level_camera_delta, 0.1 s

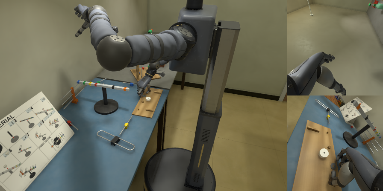R 6 778 1189, 0 100 0, -76 0 -65, 21, tips 17 22 107, 17 71 108, 6 44 74, -10 40 66, -21 39 60. L -299 247 977, -71 61 35, -2 48 -88, 96, tips 15 12 123, 21 -106 124, 4 -106 125, -13 -107 122, -28 -104 102. Camera 792, 0 55 84, 100 0 0

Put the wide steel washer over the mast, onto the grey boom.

R500511500500500500500t500500500i500500500m500500500l500500500 L500500500i500500500m500500500
